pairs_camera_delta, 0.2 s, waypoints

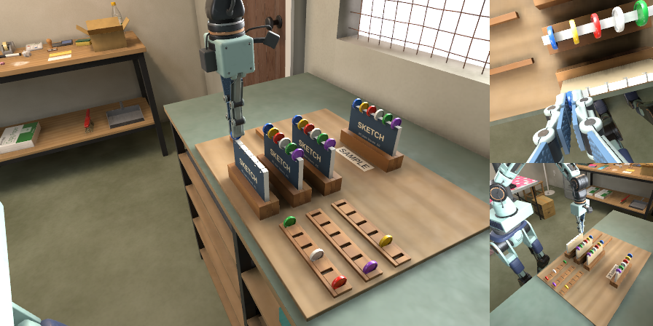R -18 -76 661, 7 82 57, 41 49 -77, 4. Base. Camera 457, -7 -82 -56

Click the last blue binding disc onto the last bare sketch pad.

position x=+0 y=+5 z=+5 grip=-4 | base forward=+0 left=+0 turn_left=+0.0
